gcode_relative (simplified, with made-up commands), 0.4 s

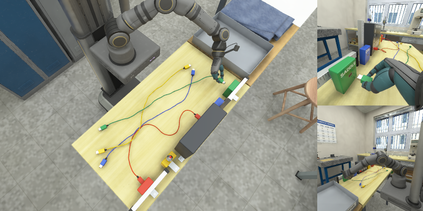R 545 236 874, 65 0 -76, 0 -100 0, 6, tips 13 26 104, 13 52 105, 5 38 53. Base. Camera 623 -342 1695, -24 29 -93, 73 68 2

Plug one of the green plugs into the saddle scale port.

G91 G1 X12.0 Y0.5 Z-3.8 A-0.3 B2.1 C-1.0 S0.0
